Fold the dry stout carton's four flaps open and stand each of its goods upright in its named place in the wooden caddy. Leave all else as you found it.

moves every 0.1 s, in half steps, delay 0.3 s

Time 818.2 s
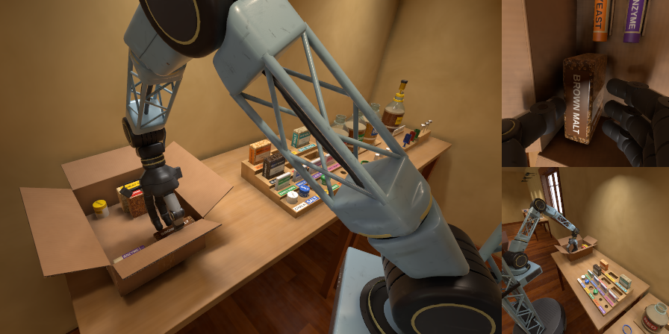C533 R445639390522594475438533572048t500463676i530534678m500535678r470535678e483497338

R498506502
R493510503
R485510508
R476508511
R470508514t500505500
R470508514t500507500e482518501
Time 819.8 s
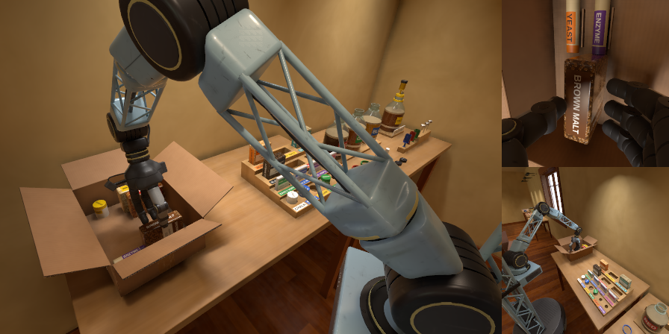C533 R433637396521595476438532571044t500468676i530534678m500535678r470535678e479502340

R529482506523500520500t500493501
R528482504521500519500
R520488503514500512500
hold
hold
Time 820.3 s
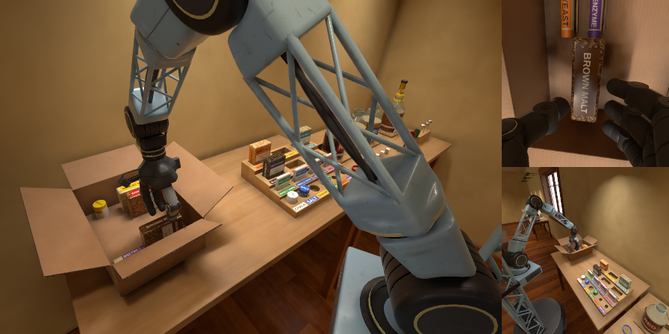C533 R440633398505600494435508575045t500466676i530534678m500535678r470535678e491489333

hold
R498520500500502498500
R496544501500504500500
R496562501
R500564502e465534515
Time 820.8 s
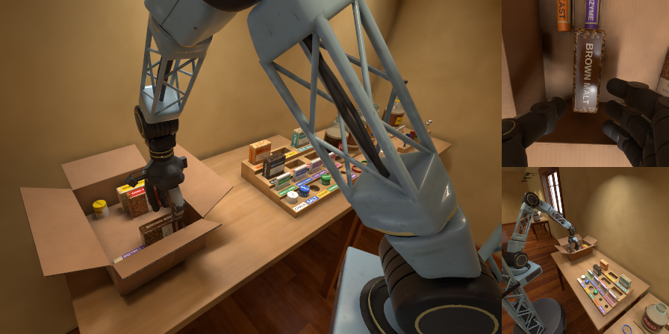C533 R442632398500600500434500576047t500464676i530534678m500534678r470535678e495485330

R502558500500500500500e470530514
R500548498
R500524500
R502508500
hold
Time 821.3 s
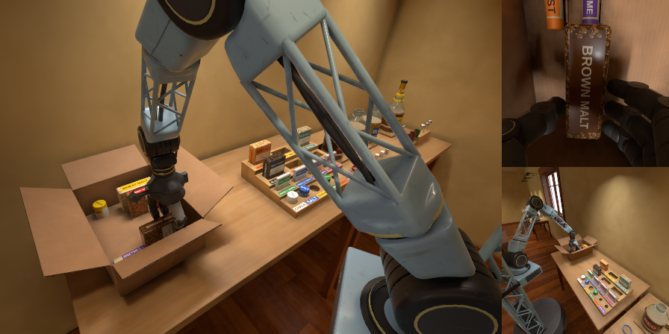C533 R442646398500600500436500577047t500464676i530534678m500534678r470535678e487493334

hold
hold
hold
Rt500505500i500504500m500491500r500503500
hold
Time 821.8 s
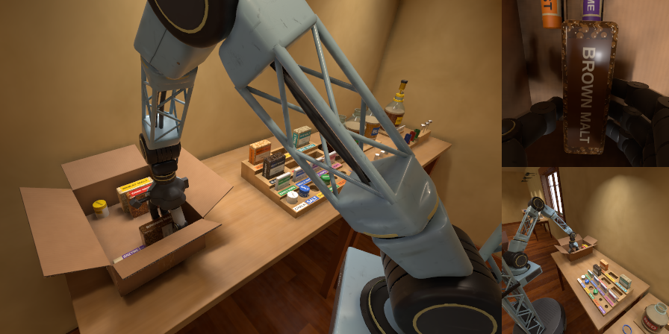C533 R442649398500600500436500577047t500464676i530534678m500534678r470535678e486494335

Rm500491500
Rm500491499
Rt500504500m500490499
Rt500506500m500489498
Rt500509499m500488497
Rt500511498m500487496
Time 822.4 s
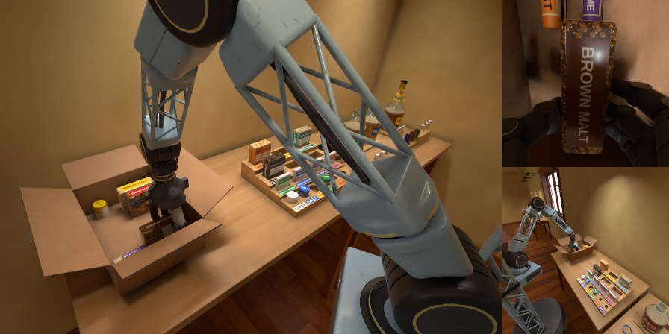C533 R442649398500600500436500577036t500467676i530538678m500526679r470538678e486494335

Rt500512497
Rt500513496
hold
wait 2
R496482499
R494466497
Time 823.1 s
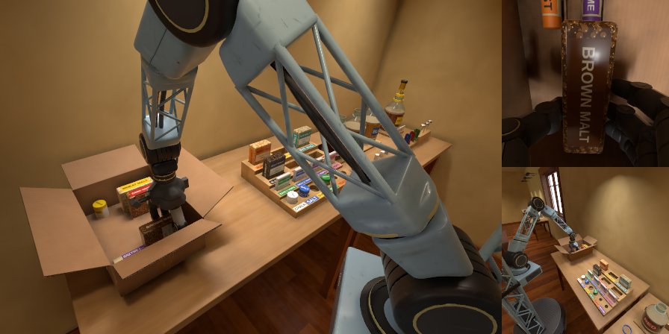C533 R442649398500600500436500577035t500469676i530538678m500527679r470538678e486494335

R495454495
R495452493
R493450495
R495452495
R496456497
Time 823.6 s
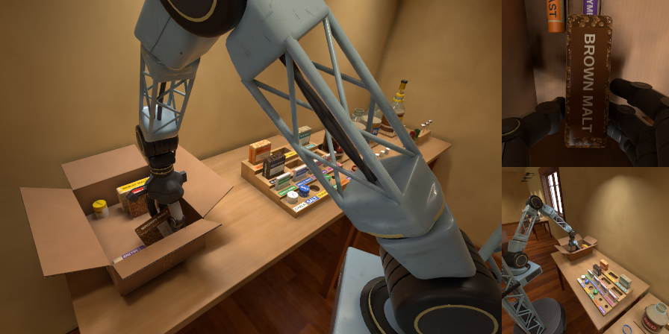C533 R441642398500600500436500577035t500470676i530538678m500527680r470538678e488491333

R498462500
R500476500
hold
hold
hold
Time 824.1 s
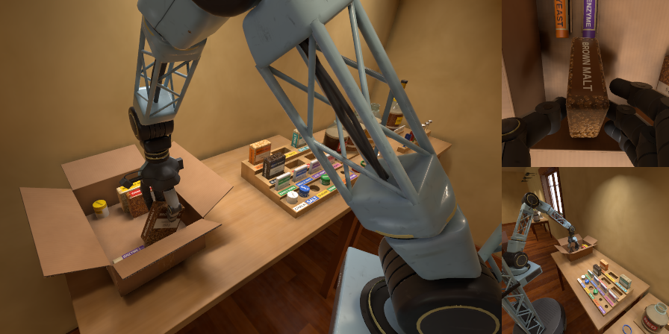C533 R440631397500600500436500577035t500470676i530538678m500527680r470538678e494486329

hold
R500476500
R500448500
R500416500
R500392500e545466470
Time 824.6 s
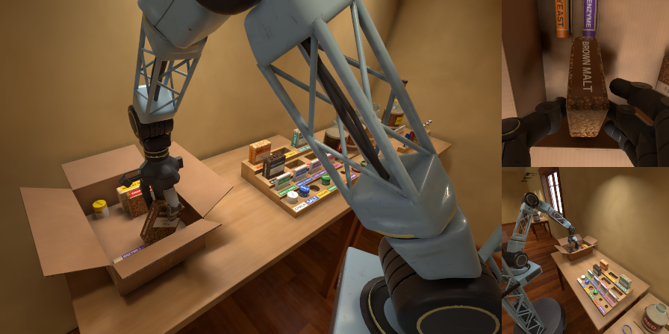C533 R440629397500600500436500577035t500470676i530538678m500527680r470538678e495485329

R500374500500500498500e551464467
R502364502
R512364512503500496500
R526370526
R550390544503500496500
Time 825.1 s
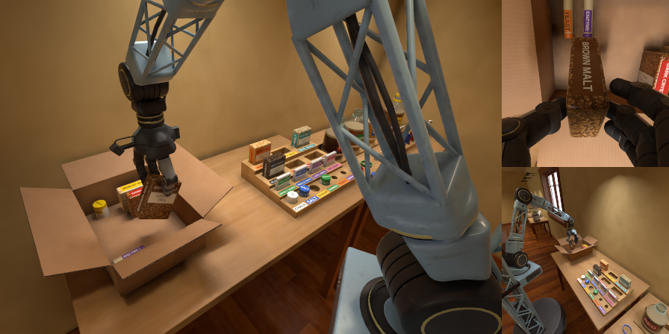C533 R440601397500600501436500577035t500470676i530538678m500527680r470538678e508476322

R575416564503502494500
R593454579505502495500
R598486586505500495500
R602512588505500495500
R602524588505500495500e498504528
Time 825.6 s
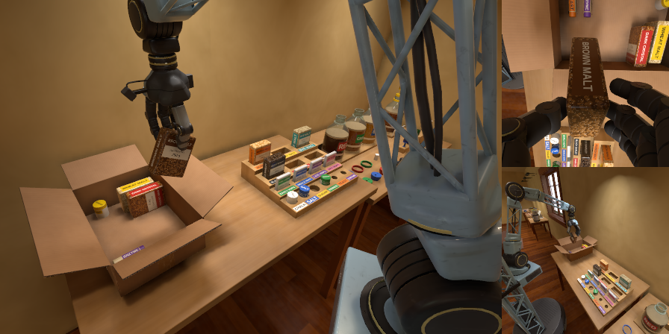C533 R453576408503600504436499577035t500470676i530538678m500527680r470538678e520470322

R602530588505500495500
R602530586505500495500
R602530588507502495500
R602528588507502495500
R600530586505500495500
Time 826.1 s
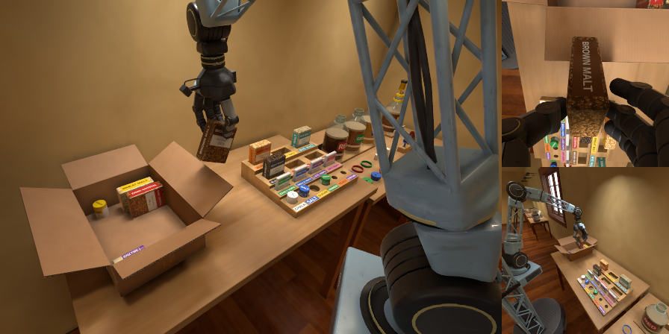C533 R480581432507599508436499577035t500470676i530538678m500527680r470538678e523469329

R600530586505500495500
R600530586507500495500
R600528586507500495500e489524557
R600530586507500495500
R600530588507500495500
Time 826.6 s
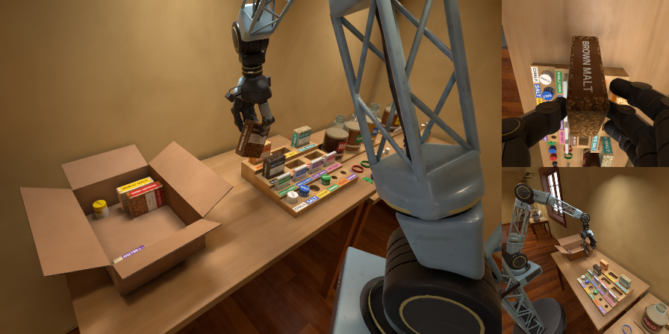C533 R510590458512598513437498577035t500470676i530538678m500528680r470538678e521474346

R602528588507502495500
R600530586507502495500
R600530588507500497500
R600530588507500497500
R600530586507500495500
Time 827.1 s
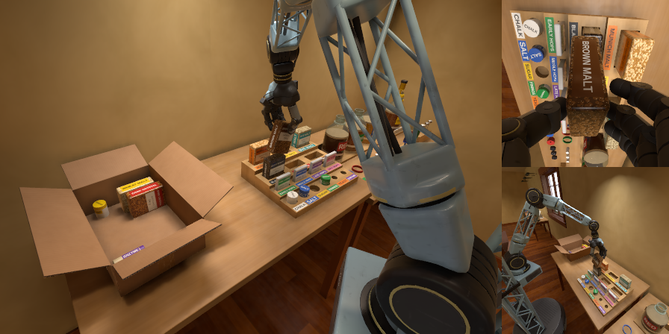C533 R534597479517597516437498578035t500470676i530538678m500527680r470538678e521481361

R596530585507500495500e521546576
R593532581507500497500e523548574
R589534578507500497500e530548571
R580540571507500497500
R568542561507500497500
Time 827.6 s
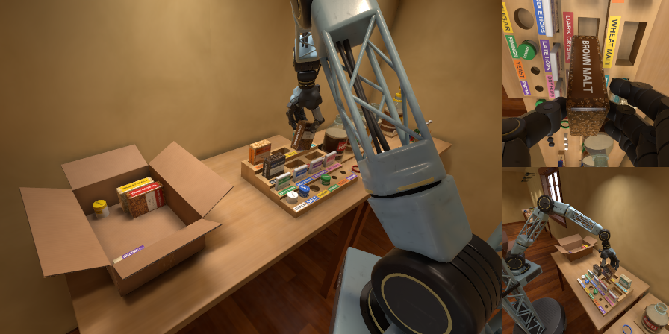C533 R563607504521596521437497578035t500470676i530538678m500528680r470538678e527494386

R544542541505500497500
R521536521
R505520507
hold
R498496500502500500500
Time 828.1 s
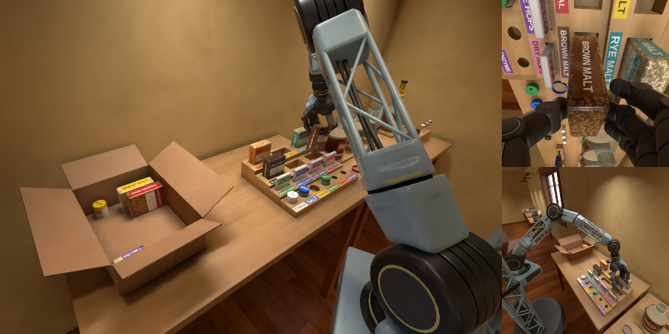C533 R579618518523594523438496578035t500470676i530538678m500528680r470538678e534505401

hold
hold
R500502500502500498500
R500504500505500497500
R500512502
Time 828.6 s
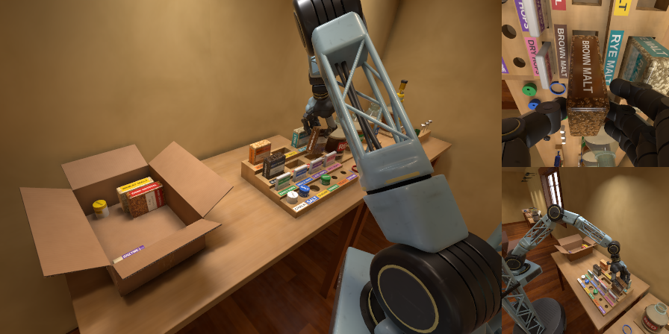C533 R579619518523594524438495578035t500470676i530538678m500528680r470538678e534506401

R502518502502500498500
R502522500505500495500
R497522495508500489500
R484524487513500482500
R478528483515500478500
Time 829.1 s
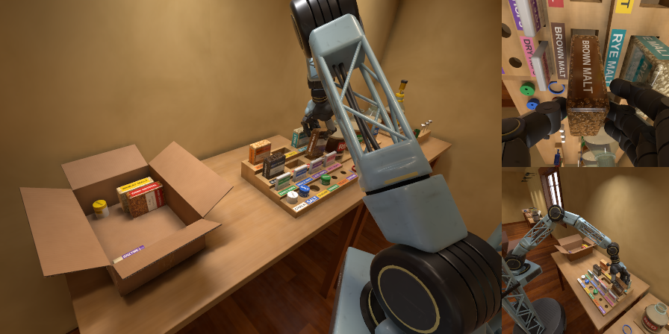C533 R580622519525593527438495578035t500470676i530538678m500528680r470538678e533507401

R478528483515500482500
R484526487510500487500
R493522495
R496518497
R500508498
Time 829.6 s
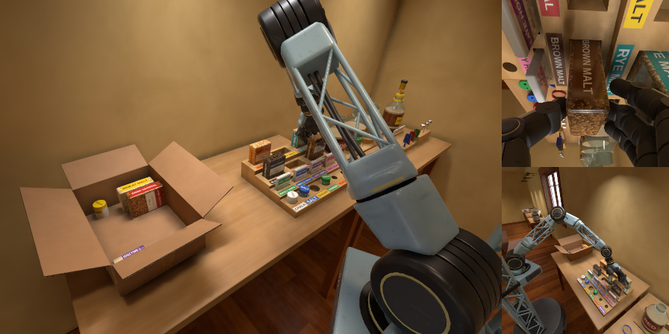C533 R576630516539584537437495577035t500470676i530538678m500528680r470538678e515512397

hold
hold
hold
hold
R500498500t500499500m500496499
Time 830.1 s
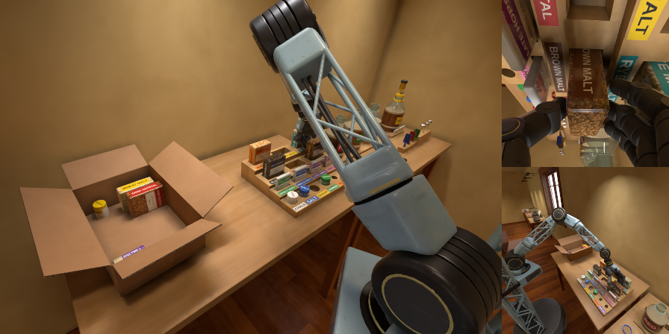C533 R575633516539584538437495577035t500470676i530538678m500528680r470538678e514514398

Rt500499500m500499500
Rm500499500
Ri500501500m500501500r500501500
Rt500501500i500502500r500502500
Rt500499500m500501500
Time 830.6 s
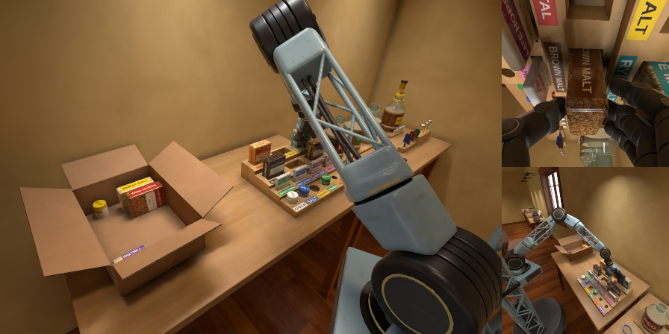C533 R575633516539584538437495577038t500468676i530538678m500528680r470538678e514514398

Rt500498500i500504500m500503500r500503500
R500500500t500497499i500504500m500502499r500502500
R500496500i500504500r500501500
R496478497t500499500i500503500r500499500
R487456494500500502500r500498500
R461438480497500504500i500502500r500497500
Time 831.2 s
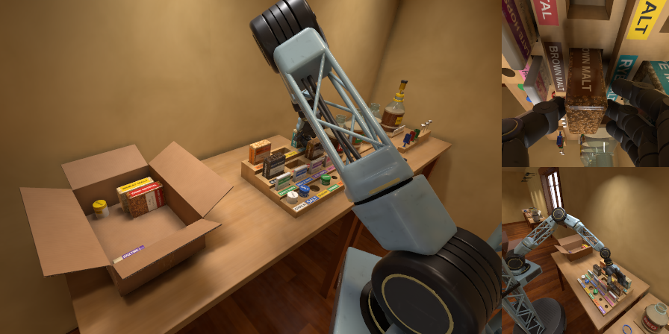C533 R575633516539584538437495577042t500466676i530541678m500531680r470541678e514514398

R433432463493500505500t500501500r500497500
R405440449493500507500r500497500
R392456441493502509500t500498500i500498500m500502500r500497500e460464431
R384470436491502509500t500498500i500497500m500504499r500497500
R378478435489500506500i500496500
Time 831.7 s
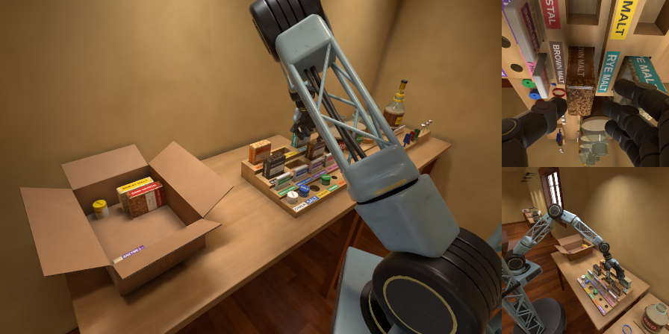C533 R568621512537585536436495577043t500465676i530544678m500531679r470538678e513506390

R378482435491500507500i500496500m500502499
R378484435491500509500i500496500
R376484435491500509500i500496500
R378486435491500509500
R378486435491502509500i500497500e475490450
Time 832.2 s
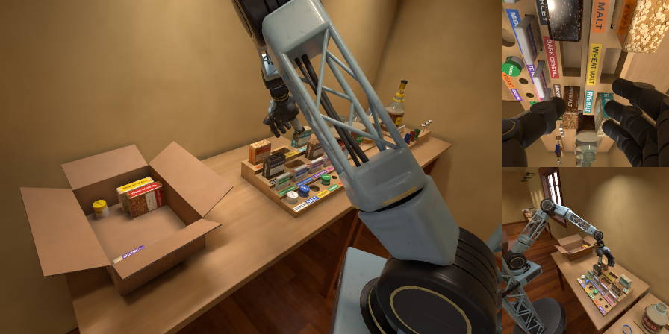C533 R537613495531590530437496577048t500463676i530540678m500535678r470535678e503498372

R378486435491502509500i500497500e477492452
R378486435491500509500e481492455
R378484435491500509500e482494459
R380484435490500511500e483496463
R380486435490500511500
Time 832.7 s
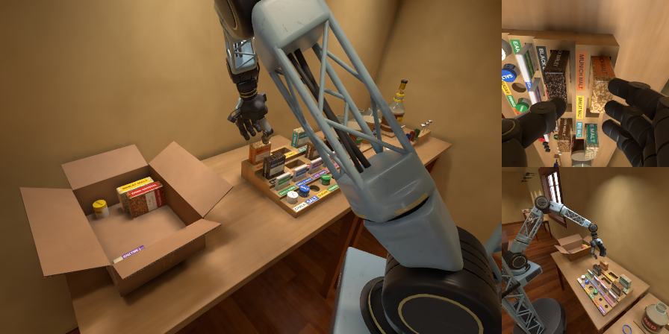C533 R505608477524594523437497578048t500463676i530536678m500535678r470535678e497493357

R378484437491500509500
R378484437491500509500
R378486435491500509500
R382486436491500509500
R380486435491500509500e477512478
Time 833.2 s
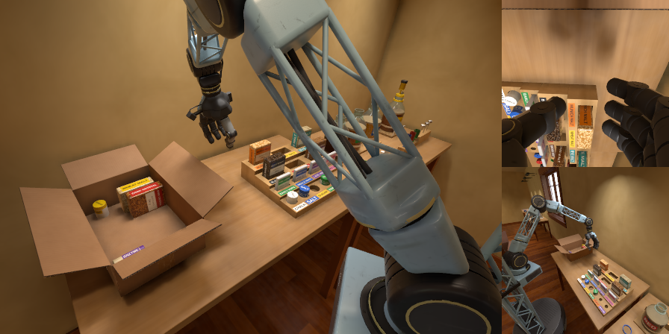C533 R473604460516597516437498578048t500463676i530534678m500535678r470535678e492492347

R380488437492500511500e475516480
R378498437492500511500e472520484
R382514438491500509500
R393544443491500509500
R408574452493500509500
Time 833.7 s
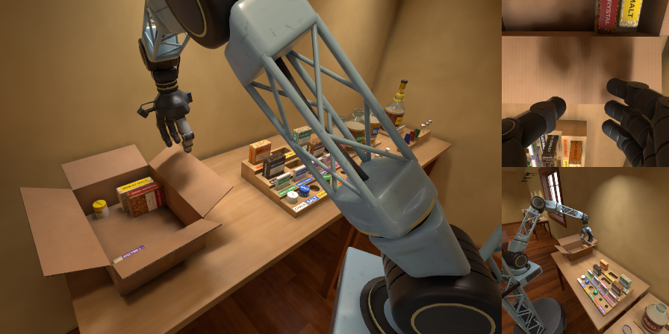C533 R437600440508599508437499578049t500463676i530534678m500535678r470535678e485496339

R434592466495500509500
R463598480495500507500
R487582494
R500556500e485522508
R502528500e492510501
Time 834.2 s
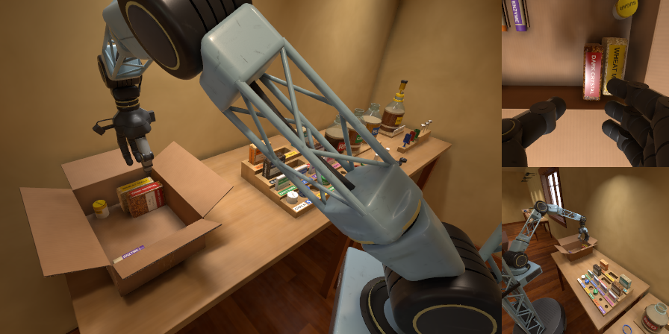C533 R413616427502600501437500578049t500463676i530534678m500535678r470535678e476506340

Re498502500
hold
hold
hold
hold
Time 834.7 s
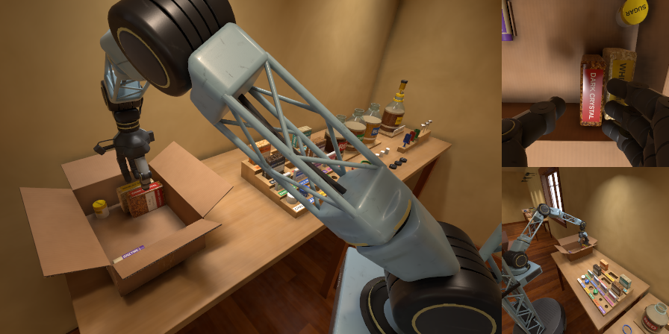C533 R412626426500600500437500578049t500463676i530534678m500535678r470535678e474509341

R504514503500498500500
R506528503
R508538503500498500500
R508536503500496500500
R506530503
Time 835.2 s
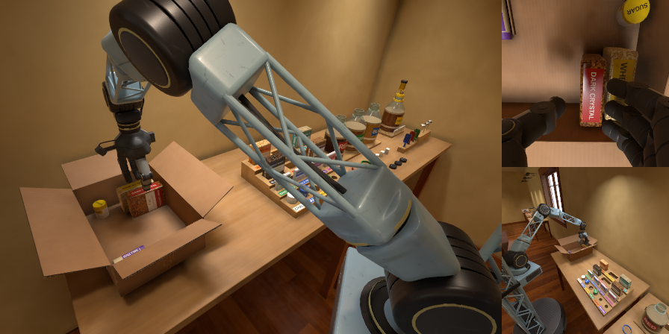C533 R413629427500600500437500577049t500463676i530534678m500535678r470535678e473510342

R502522502
hold
Rr500501500
Ri500502501
hold
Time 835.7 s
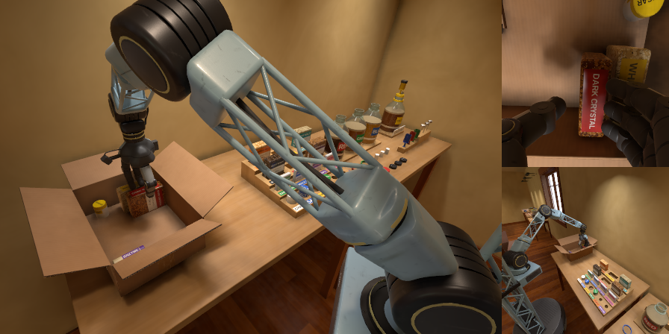C533 R414635428500600501435499576047t500463676i530533678m500534678r470534678e472512344

R500510498r500502500
R501510494i500503501m500502501
R504508488
R505508479
R507508469
R506508462
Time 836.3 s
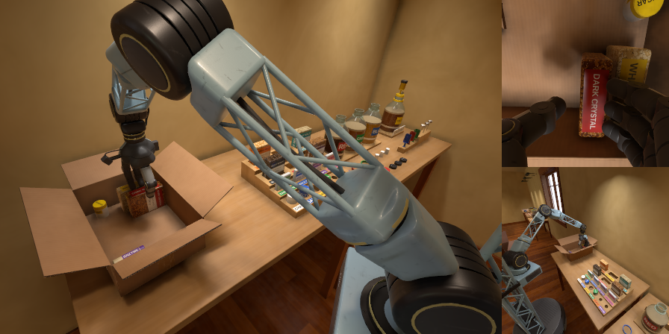C533 R414635427499600501436498577049t500463676i530535678m500536678r470535678e473511343

R508508461m500498500r500499500
R508508463i500498500e498494475
R508508461m500497500r500498500e498494475
R508508463i500497500m500496500e499494478
R509506465i500497500
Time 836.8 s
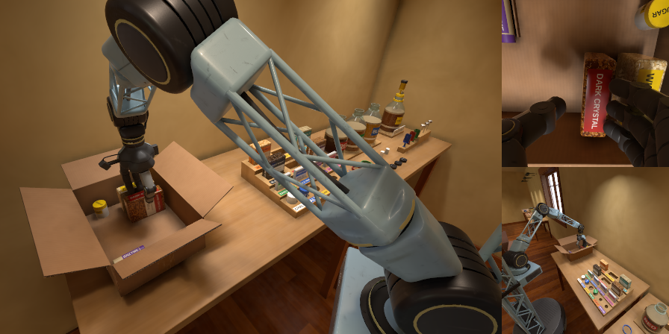C533 R415635420499600501436498577051t500463676i530537678m500537678r470536678e474508339

R506496477i500496500m500496500r500498500
R505486495m500496500
R518482531
R529486559i500501500m500500499
R525494548i500501500m500502500r500501500
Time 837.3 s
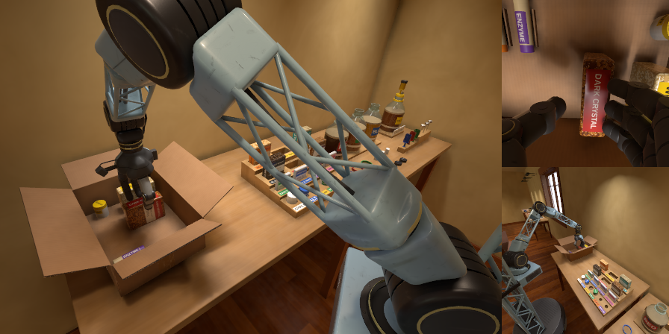C533 R417634412499600501436499576048t500463676i530534678m500534678r470534678e475505333

hold
R498498498
hold
hold
hold
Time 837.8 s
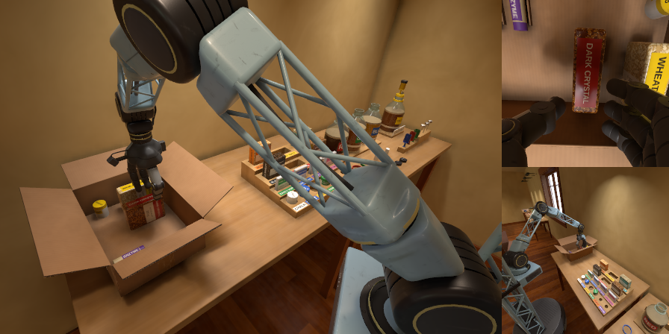C533 R421632421500600500435500576048t500463676i530534678m500534678r470535678e477504338

R498520500500502500500
R498542502500504500500
R500560502
R500562500e478530509
R502556498e481528507
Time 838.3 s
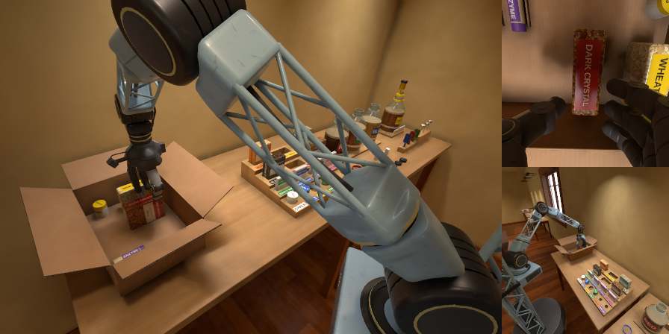C533 R421635421500600500436500577048t500463676i530534678m500534678r470535678e476505338

R500544500e485522508
R502524500
hold
hold
R500500500
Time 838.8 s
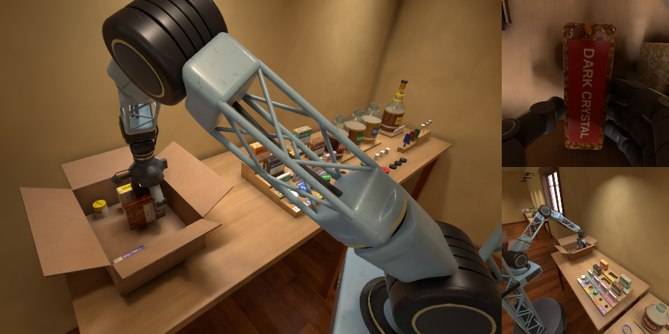C533 R421649421500600500437500577048t500463676i530534678m500534678r470535678e471513341

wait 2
Rt500506500i500504500m500492500r500504500
hold
Rm500491500
Rm500492500
Rt500503500m500491499
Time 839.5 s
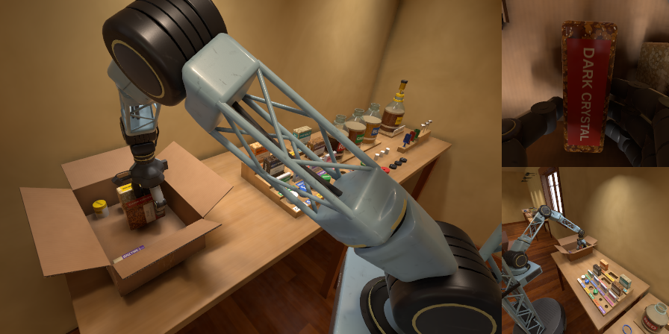C533 R421649421500600500437500577039t500467676i530537678m500529678r470537678e471513341

Rt500505499m500490498
Rt500507498m500488497
Rt500509498m500487496
Rt500511497m500487496
Rt500513496
hold
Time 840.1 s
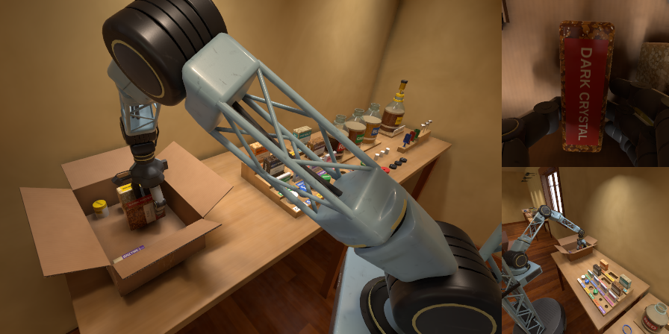C533 R421649421500600500437500577035t500467676i530538678m500526679r470538678e471513341

hold
hold
hold
hold
hold
R498484500
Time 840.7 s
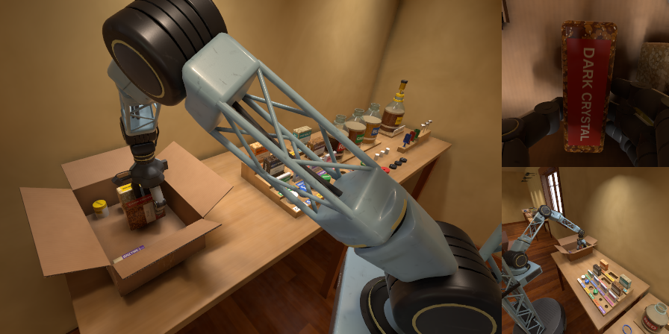C533 R421649421500600500437500577035t500469676i530538678m500527679r470538678e471513341

R496466497
R495454495
R495450495
R493452495
R493452495
R494454497
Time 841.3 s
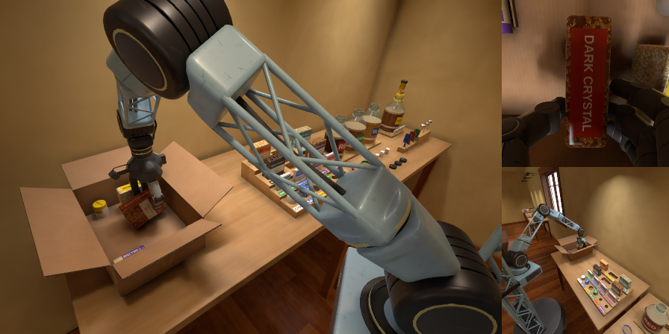C533 R420642421500600500437500577035t500469676i530538678m500527679r470538678e473510340

R498460500
R500476500
hold
hold
hold
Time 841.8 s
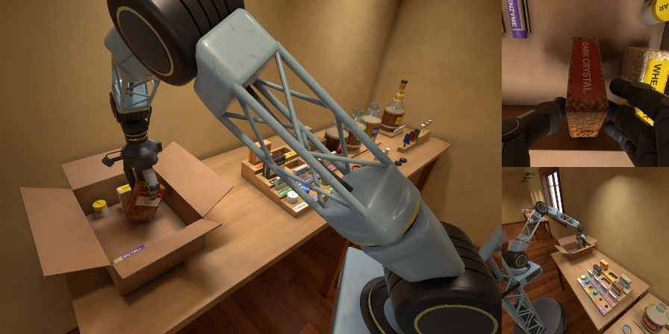C533 R419631420500600500437500577035t500469676i530538678m500527679r470538678e476505337

R502510500
R500520498
R491516491
R481504479e490508484
R476498472e489506480
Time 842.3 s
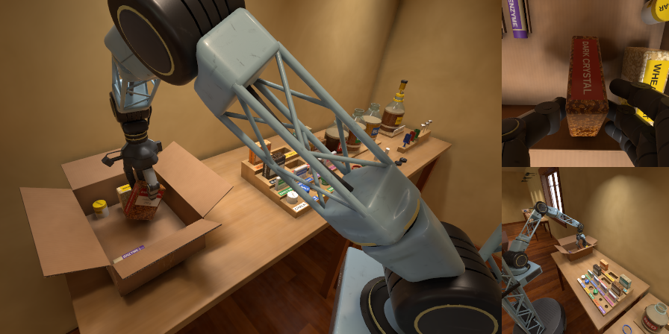C533 R419633420501600500437500577035t500469676i530538678m500527679r470538678e476505337

R476500472
R477504476
R479506477
R480510475
R480512475
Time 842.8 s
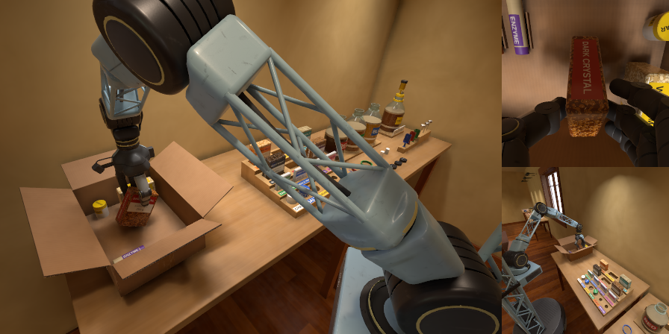C533 R414634414500600500437500577035t500469676i530538678m500527679r470538678e474507334

R486498484t500500501m500494499
R497484495m500490498
R502482502t500500501m500487496
Rt500503500m500487496
Rt500506499m500487496
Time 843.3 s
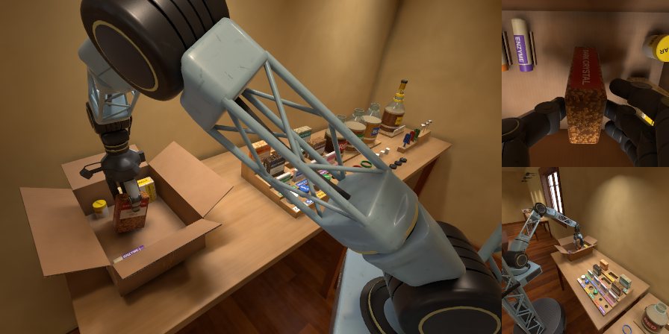C533 R410634409501600500437500577036t500467677i530538678m500527679r470538678e473507331

Rt500510497m500487496
R500494500
R500476500
R500450500
R500418500t500505498m500496498e522470485
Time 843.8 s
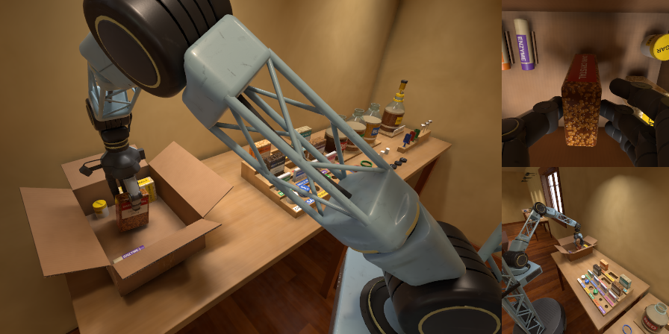C533 R410632409500600500437500577035t500466677i530538678m500524679r470538678e473506331

R500394498t500507498m500495498e529464482
R500376498t500510497m500492497e535458485
R504366503t500511496m500489496e540458490
R513364510498502500500t500512496m500487496e541460496
R526370518t500512497
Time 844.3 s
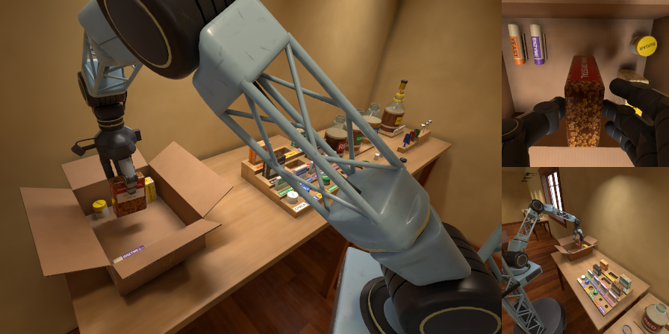C533 R410610409500600500437500577036t500468676i530538678m500527679r470538678e480498327

R552386532
R578406548
R596438561
R607470567498500498500
R613498572498502498500e534482527
